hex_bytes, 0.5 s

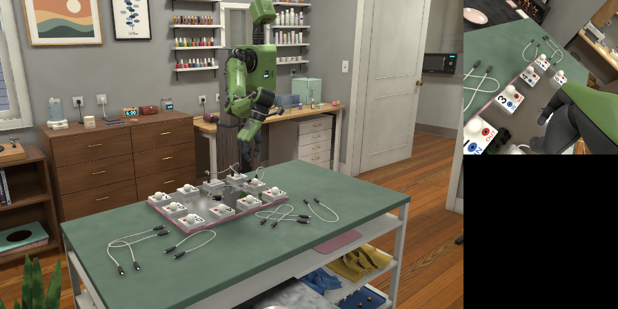R 68 413 1320, 11 98 17, -75 19 -63, 12, tips 15 28 124, 15 66 125, 7 44 74, -10 40 66. Base. Camera 1415, -1 29 96, 100 2 0

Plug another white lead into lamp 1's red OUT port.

6C280FAC98C06758A2E27800800800800800800800800800800800800800800800
